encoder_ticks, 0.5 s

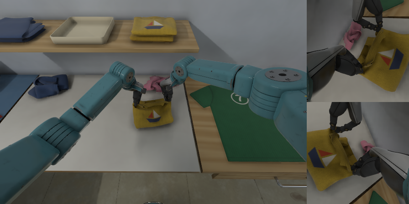R joints 83 11 -102 51 86 -48 8, 601 -75 78, -19 -14 -97, 80 56 -24, 0, tips 12 39 125, 25 47 125, 5 54 126. L joints 53 6 -41 66 27 -79 16, 575 78 78, -23 8 -97, -92 31 24, 1, tips 12 -38 125, 17 -53 126, 4 -54 125. Torso joints 353. Base. Head 0 50. Camera 130 0 605, 65 0 -76, 0 -100 0
2990,2173,892,2625,3025,1499,2136,0,12,39,125,25,47,125,5,54,126,2648,2116,1580,2796,2355,1152,2227,1,12,-38,125,17,-53,126,4,-54,125,353,0,0,2048,2048,2613

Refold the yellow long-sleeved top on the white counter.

2970,2145,900,2568,3035,1497,2101,0,18,63,115,20,36,119,5,45,122,2649,2108,1579,2760,2355,1177,2216,0,17,-62,116,19,-37,119,5,-48,123,353,0,0,2048,2047,2611
